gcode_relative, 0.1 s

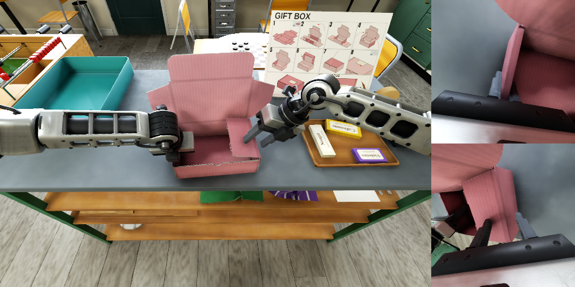R 459 -115 923, 10 47 -88, 12 -88 -46, 52. L 462 117 860, 36 4 -93, 10 -100 -1, 9. Base. Head 0 52. Camera 115 0 1345, 62 0 -78, 0 -100 0

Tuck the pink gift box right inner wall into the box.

T1 G91 G1 X0.1 Y3.2 Z-0.6 A-2.4 B-0.7 C-0.2 S54.9
T2 G91 G1 X0.0 Y0.0 Z0.0 A0.0 B0.0 C0.0 S0.0
